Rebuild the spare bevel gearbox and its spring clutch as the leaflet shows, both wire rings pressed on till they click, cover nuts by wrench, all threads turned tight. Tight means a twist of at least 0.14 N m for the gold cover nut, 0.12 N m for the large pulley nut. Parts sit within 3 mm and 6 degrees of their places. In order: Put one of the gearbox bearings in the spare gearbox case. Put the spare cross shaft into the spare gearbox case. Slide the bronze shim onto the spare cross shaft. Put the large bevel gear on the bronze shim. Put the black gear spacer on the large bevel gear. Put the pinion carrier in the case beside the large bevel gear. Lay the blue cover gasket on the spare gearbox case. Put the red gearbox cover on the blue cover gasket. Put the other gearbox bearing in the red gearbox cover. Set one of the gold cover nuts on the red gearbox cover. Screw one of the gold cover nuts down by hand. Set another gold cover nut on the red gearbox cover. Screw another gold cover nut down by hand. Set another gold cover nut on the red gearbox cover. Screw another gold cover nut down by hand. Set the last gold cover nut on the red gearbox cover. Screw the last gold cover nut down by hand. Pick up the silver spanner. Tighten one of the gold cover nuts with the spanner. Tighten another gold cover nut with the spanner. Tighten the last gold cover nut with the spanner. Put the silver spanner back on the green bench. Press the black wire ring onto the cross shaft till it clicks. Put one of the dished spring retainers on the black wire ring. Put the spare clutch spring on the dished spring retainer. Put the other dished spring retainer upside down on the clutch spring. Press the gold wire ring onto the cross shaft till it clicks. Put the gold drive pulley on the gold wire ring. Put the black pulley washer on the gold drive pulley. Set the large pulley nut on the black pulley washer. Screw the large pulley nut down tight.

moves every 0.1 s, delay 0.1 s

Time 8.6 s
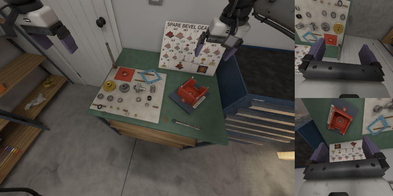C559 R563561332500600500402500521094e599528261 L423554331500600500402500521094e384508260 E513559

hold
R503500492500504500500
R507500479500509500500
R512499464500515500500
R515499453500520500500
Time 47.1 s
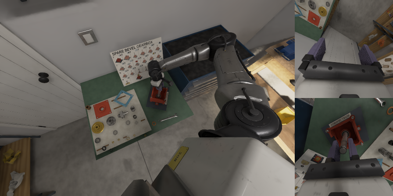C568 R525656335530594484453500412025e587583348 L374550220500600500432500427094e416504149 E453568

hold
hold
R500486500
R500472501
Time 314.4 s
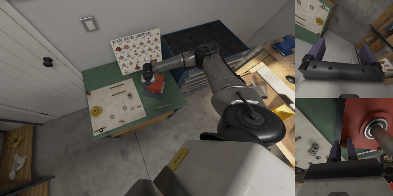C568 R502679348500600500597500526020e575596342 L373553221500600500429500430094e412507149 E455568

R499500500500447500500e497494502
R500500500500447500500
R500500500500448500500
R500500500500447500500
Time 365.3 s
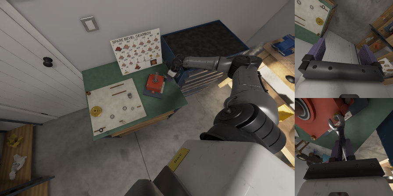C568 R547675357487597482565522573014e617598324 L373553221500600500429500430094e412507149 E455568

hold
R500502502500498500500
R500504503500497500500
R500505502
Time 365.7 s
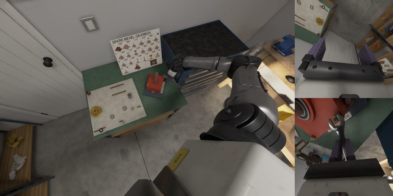C568 R547676357487597482563523574014e616599324 L373553221500600500429500430094e412507149 E455568

R500505501501499500500
R501504500
R500502498
R500500498
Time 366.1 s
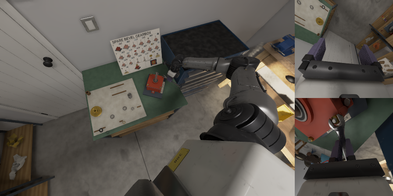C568 R547678357487598482562522575014e616599324 L373553221500600500429500430094e412507149 E455568

R499499498
R499499499503500497500
R499499499507500494500
R499500499510499493500
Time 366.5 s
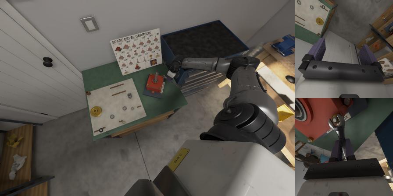C568 R547677357491599487564515575014e616599324 L373553221500600500429500430094e412507149 E455568

R500501499509499493500
R500501500507499494500
R499501501505499495500
hold
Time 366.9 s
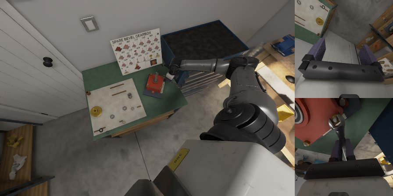C568 R547678357500600499564501577014e615600324 L373553221500600500429500430094e412507149 E455568

R500500500501500499500
hold
hold
R499501501
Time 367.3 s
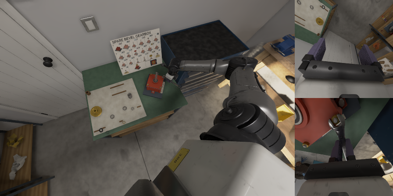C568 R547678357501600499564500577014e615600324 L373553221500600500429500430094e412507149 E455568

R499503500500501500500
R497503497500507500500
R495501494500515500500
R493500493500519500500
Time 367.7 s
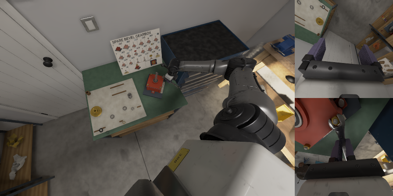C568 R546679356501600499572499570014e614602324 L373553221500600500429500430094e412507149 E455568

R492500494500519500500
R492500495500518500500
R491500495500518500500
R491500495500519500500
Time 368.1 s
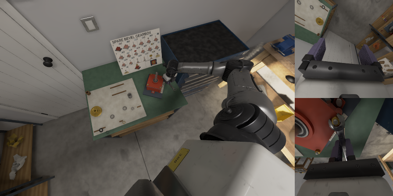C568 R543679354501600500588499548014e613604324 L373553221500600500429500430094e412507149 E455568

R491499496499519501500
R491499497499519501500
R490500497500518500500
R490500498500519500500
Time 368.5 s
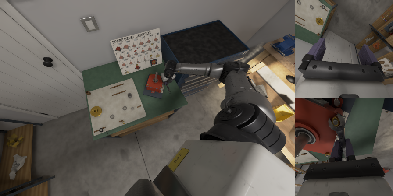C568 R539679352501600499598499521014e611608323 L373553221500600500429500430094e412507149 E455568

R491500499500517500500
R494500499500511500500
hold
hold
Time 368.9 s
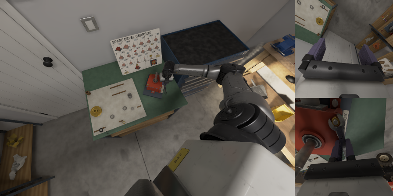C568 R536679351500600499600500505014e609610323 L373553221500600500429500430094e412507149 E455568

hold
R501500501500497500500
R502500501500495500500
R502499500500496500500
hold
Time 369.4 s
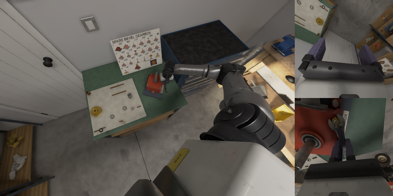C568 R537679352501600499600500510014e610610323 L373553221500600500429500430094e412507149 E455568

R500500500
hold
R500498500500499500500
R502490501500495501500
R504482504499490502500
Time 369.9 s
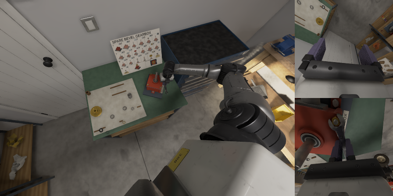C568 R537677352500600499599500513014e610608323 L373553221500600500429500430094e412507149 E455568

R508482507498481504500
R511487509497473506500
R514492510497469506500
R514494510497468506500
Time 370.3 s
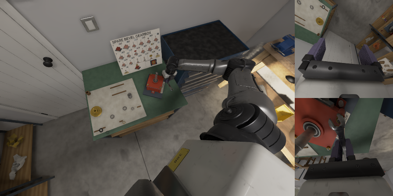C568 R541672355494600494589508546014e615601324 L373553221500600500429500430094e412507149 E455568

R513496510496468506500
R514497510495468506500
R514498509495469505500
R513501508495472504500
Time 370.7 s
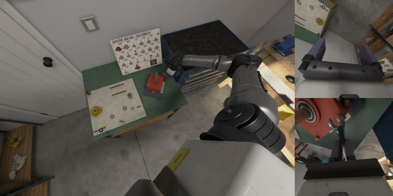C568 R547670359491598484558518579014e616597325 L373553221500600500429500430094e412507149 E455568

R509510505497481502500
R504516502498490501500
R502512500
R500505500500499500500
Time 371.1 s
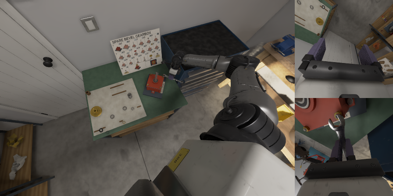C568 R550675360492597479542523588014e615600325 L373553221500600500429500430094e412507149 E455568

R500500501
hold
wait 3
R500502502499498500500
R499504503498497499500
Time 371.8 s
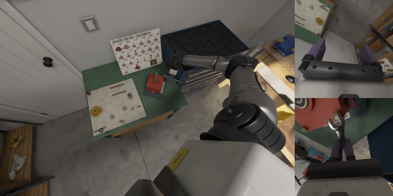C568 R550675360492597479542522588014e614600325 L373553221500600500429500430094e412507149 E455568

R499505503
R499505501500499500500
hold
R500501499
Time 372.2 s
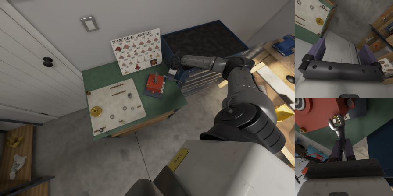C568 R549677361493597478539523589014e613602325 L373553221500600500429500430094e412507149 E455568

R500500498
R500500498501500500500
R501499498504500498500
R500499499508500496500
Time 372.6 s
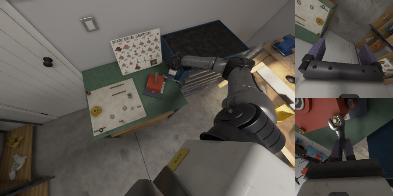C568 R549677361493598479540522589014e613601325 L373553221500600500429500430094e412507149 E455568

R500500499511499495500
R499501499511499496500
R500501500509499496500
R500502500506499497500
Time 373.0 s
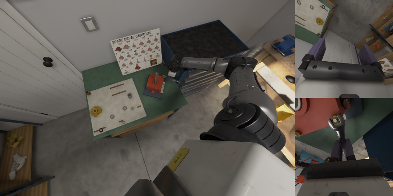C568 R549677361500600494541505591014e614600325 L373553221500600500429500430094e412507149 E455568

R500502500503500499500
hold
hold
hold
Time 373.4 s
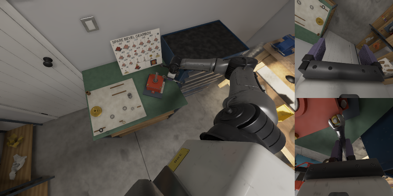C568 R549678361501600498541501591014e614600325 L373553221500600500429500430094e412507149 E455568

R499501500
R498502500500501499500
R497502497500507499500
R497501494500513500500
R496500492500516500500
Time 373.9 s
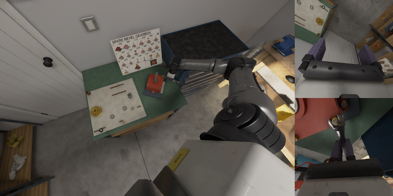C568 R549679360502600499547500588014e614601324 L373553221500600500429500430094e412507149 E455568

R495499492499518500500
R495499492499518500500
R495499493499517500500
R496500495499511500500
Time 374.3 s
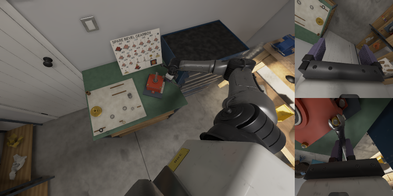C568 R547679357502600498566500575014e614603324 L373553221500600500429500430094e412507149 E455568

hold
hold
hold
R501500500499498501500
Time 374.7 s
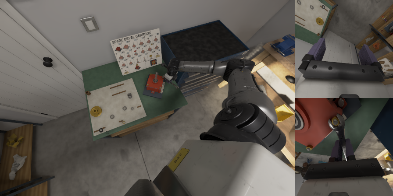C568 R546679356502600498571500571014e614603324 L373553221500600500429500430094e412507149 E455568

R502500501499496501500
R502500501500496500500
hold
hold
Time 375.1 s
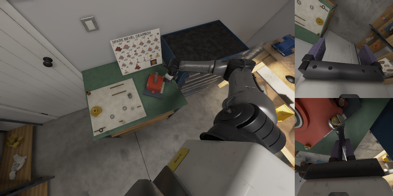C568 R547679357501600498568501574014e614602324 L373553221500600500429500430094e412507149 E455568

R500488500
R499476499
R496470491499504502500
R492472481497509503500
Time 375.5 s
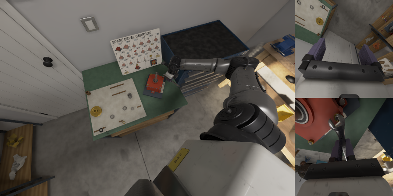C568 R546671355500600498569502572014e616598325 L373553221500600500429500430094e412507149 E455568

R487483467495515505500
R483496458494520507500
R481504453494522508500
R480505454494522508500
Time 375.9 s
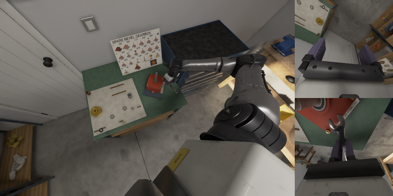C568 R540667339490599492585513551014e619595323 L373553221500600500429500430094e412507149 E455568

R483507461495519508500
R487510470496514506500
R493514483498508504500
R496516492
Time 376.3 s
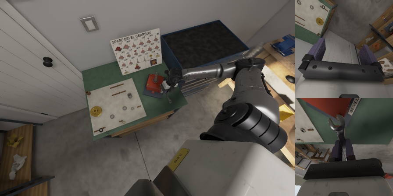C568 R534671327479597490592523532014e620600321 L373553221500600500429500430094e412507149 E455568

R499511498500501500500
R500504500
hold
hold
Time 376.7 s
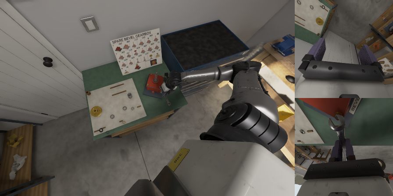C568 R534674326479597490592523531014e619602320 L373553221500600500429500430094e412507149 E455568

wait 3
R500503501
R500506501500501501500
R500508500
R501506500
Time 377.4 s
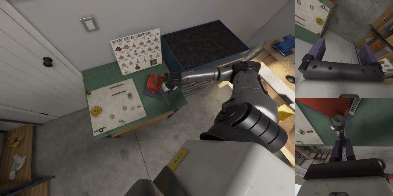C568 R534676326478597490592524530014e619603320 L373553221500600500429500430094e412507149 E455568

R500503500
R499501499
R498500499
R498500499500500499500
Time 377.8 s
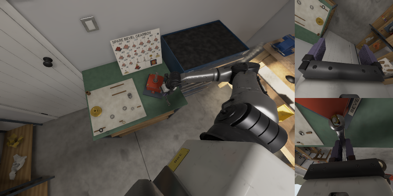C568 R534677326478597490592524530014e619604319 L373553221500600500429500430094e412507149 E455568

R498499500502500495500
R498499499504500491500
R499500499504499489500
R499500500504499489500
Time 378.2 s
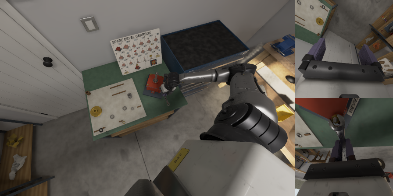C568 R533677326488599494595514529014e616608320 L373553221500600500429500430094e412507149 E455568

R500501500503499491500
R500501500502499493500
hold
hold
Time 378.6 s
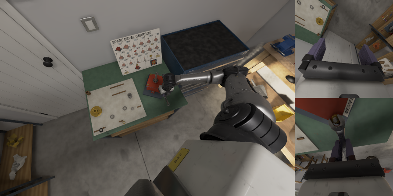C568 R533678326500600498595501531014e612611320 L373553221500600500429500430094e412507149 E455568

hold
R500502500
R499504500500501500500
R495503499500508500500
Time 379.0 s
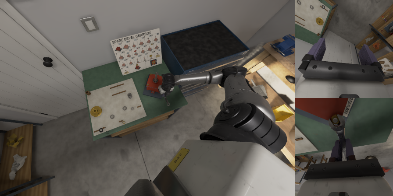C568 R533679326500600498595501531014e612612320 L373553221500600500429500430094e412507149 E455568

R492501498500515500500
R490500498500518500500
R490500499500519500500
R489500500500519500500
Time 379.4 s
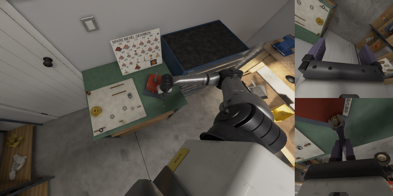C568 R530679325500600498600500507014e610616319 L373553221500600500429500430094e412507149 E455568

R490500500500519500500
R490500501500518501500
R490500501500518501500
R490500502499518500500
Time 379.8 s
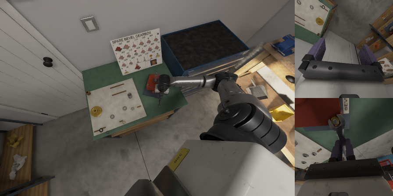C568 R525679326499600498598501479014e606621317 L373553221500600500429500430094e412507149 E455568

R490500503499519500500
R490500503500519501500
R491500504500519501500
R491500504500518500500
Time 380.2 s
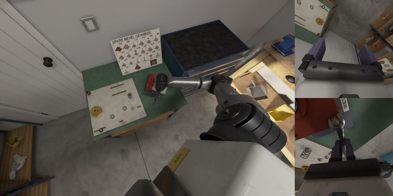C568 R521679327498600498588501453014e603626316 L373553221500600500429500430094e412507149 E455568

R491500505500519500500
R492500506500519500500
R492500506500519500500
R493500507500518500500
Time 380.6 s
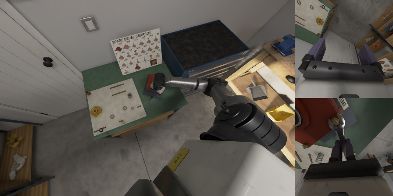C568 R518679329498600499572500431014e599630314 L373553221500600500429500430094e412507149 E455568

R493500507500519501500
R494500508500519501500
R494500508500519500500
R495500509500519500500
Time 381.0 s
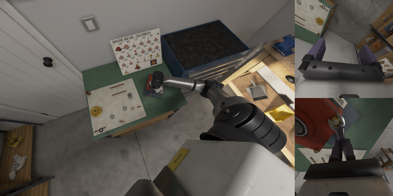C568 R515679332498600499551500414014e595633312 L373553221500600500429500430094e412507149 E455568

R496500509500519500500
R497500506500512500500
hold
R500500501
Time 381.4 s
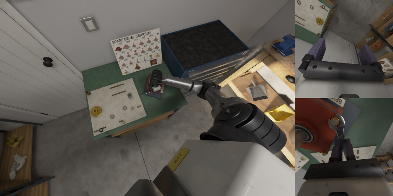C568 R514679335498600500536500407014e593635312 L373553221500600500429500430094e412507149 E455568

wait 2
R501500499500498500500
R501500498500496500500
R501500498500496500500
hold
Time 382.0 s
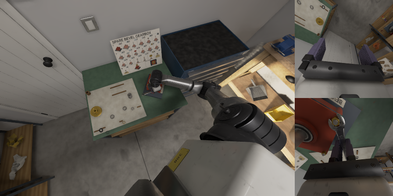C568 R514679334498600500540501408014e593634312 L373553221500600500429500430094e412507149 E455568

hold
hold
R500487500
R502476499500501500500
R510477492500502500500
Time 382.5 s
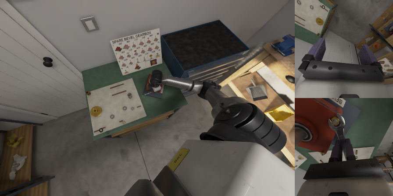C568 R514675334498600500540501408014e594633313 L373553221500600500429500430094e412507149 E455568

R519488482500503500500
R527505475500505500500
R531521472500506500500
R532532471500506500500
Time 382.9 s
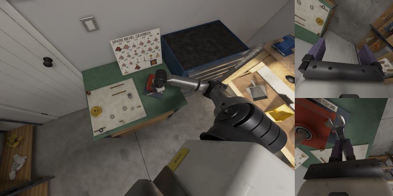C568 R522673326497600500535501406014e605631308 L373553221500600500429500430094e412507149 E455568

R530535472500505500500
R527536475500505500500
R524536478500504500500
R518532483500503500500
